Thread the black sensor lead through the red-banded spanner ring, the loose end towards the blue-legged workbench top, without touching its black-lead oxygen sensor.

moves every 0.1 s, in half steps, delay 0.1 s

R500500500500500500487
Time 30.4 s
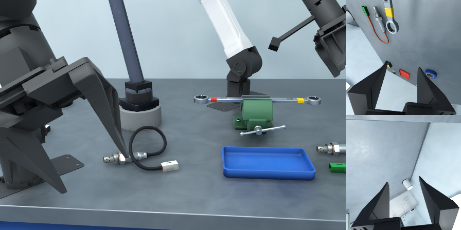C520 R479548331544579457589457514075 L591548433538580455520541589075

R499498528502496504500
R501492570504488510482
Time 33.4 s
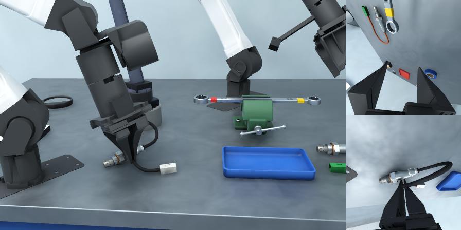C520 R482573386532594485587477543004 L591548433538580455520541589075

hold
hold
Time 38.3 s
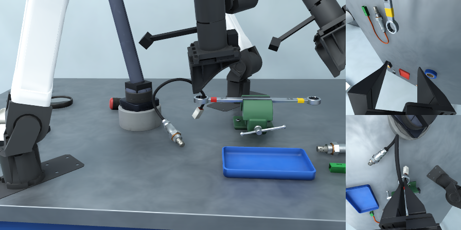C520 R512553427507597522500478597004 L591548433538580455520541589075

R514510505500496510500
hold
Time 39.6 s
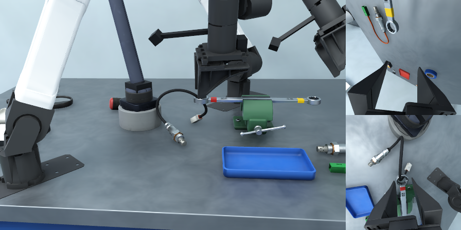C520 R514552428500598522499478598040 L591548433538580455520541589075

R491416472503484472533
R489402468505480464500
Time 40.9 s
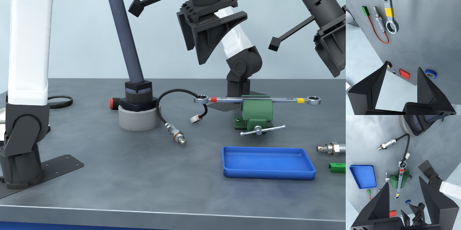C520 R512532421521594526480478595075 L591548433538580455520541589075

hold
hold
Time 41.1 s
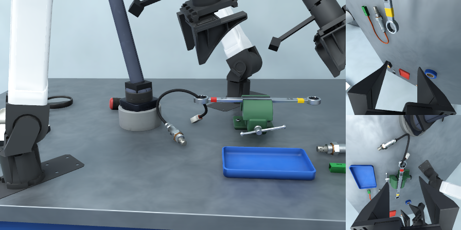C520 R512532421521594526480478595075 L591548433538580455520541589075

hold
hold
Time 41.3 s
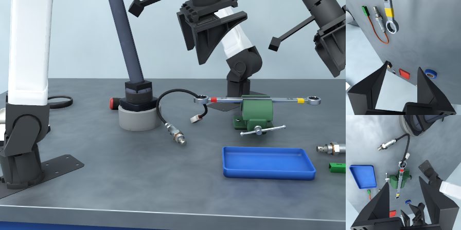C520 R512532421521594526480478595075 L591548433538580455520541589075

hold
hold
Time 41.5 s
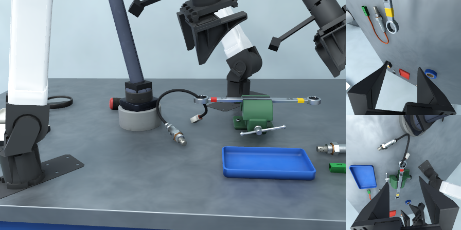C520 R512532421521594526480478595075 L591548433538580455520541589075

done
